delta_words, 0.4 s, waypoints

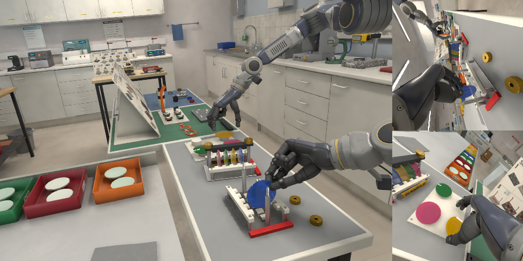R 83 344 946, -2 100 -9, -97 -4 -24, 80, tips 15 -1 124, 24 95 125, 7 94 125, -10 40 66, -21 39 60. L 144 328 510, -82 57 -10, 17 8 -98, 0, tips 15 -40 124, 24 -53 125, 6 -54 126, -10 -43 56, -22 -41 51. Base. Camera 1274, -3 35 94, 100 8 0

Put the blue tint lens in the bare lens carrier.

R left 5 down 9 away 25 tipaway 5 cw 4 tipright 1 close 1t500500500i500500500m500500500r500500500l500500500 L right 0 tipaway 0t502486494i499508498m499507497r500500500l500500500 B500500500
